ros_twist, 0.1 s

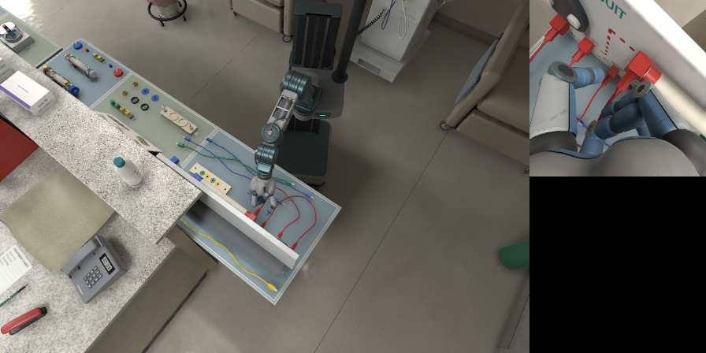R 767 -146 1000, 54 -6 -84, -46 -85 -24, 50, tips 0 -39 158, -17 0 125, 0 30 158, 23 0 95. Base. Camera 1176 -28 2247, -40 -9 -91, -15 99 -3

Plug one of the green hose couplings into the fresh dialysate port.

twist: {linear: {x: -0.065, y: 0.009, z: 0.078}, angular: {x: 0.00, y: 0.00, z: 0.00}}
gripper: {position: 0.050}
thumb: {thumb_x: 0.000, thumb_y: 0.000, thumb_z: 0.000}
index: {index_x: 0.000, index_y: 0.000, index_z: 0.000}
middle: {middle_x: 0.000, middle_y: 0.000, middle_z: 0.000}
ring: {ring_x: 0.000, ring_y: 0.000, ring_z: 0.000}
cmd_vel: {linear: {x: 0.000, y: 0.000}, angular: {z: 0.00}}
